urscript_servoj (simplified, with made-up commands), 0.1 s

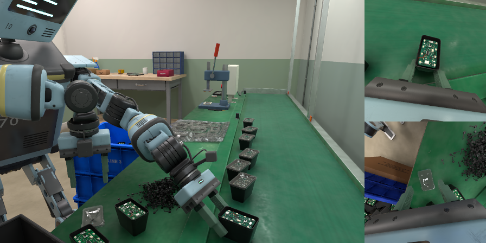R joints 134 5 -104 73 -76 81 -84, 563 9 94, 0 -1 -100, 51 86 -1, 63. L joints 107 0 -66 20 31 -38 41, 860 170 22, 78 8 -62, 10 -100 0, 43. Torso joints 306. Camera 1098 -254 390, -63 73 -26, 75 66 0
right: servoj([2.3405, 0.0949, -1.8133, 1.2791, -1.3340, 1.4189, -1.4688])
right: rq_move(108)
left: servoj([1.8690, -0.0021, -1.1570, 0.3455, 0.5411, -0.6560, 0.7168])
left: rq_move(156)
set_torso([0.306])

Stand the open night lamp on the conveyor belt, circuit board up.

right: servoj([2.3413, 0.0914, -1.8111, 1.2701, -1.3321, 1.4233, -1.4741])
left: servoj([1.8696, -0.0096, -1.1554, 0.3293, 0.5434, -0.6477, 0.7121])
left: rq_move(183)
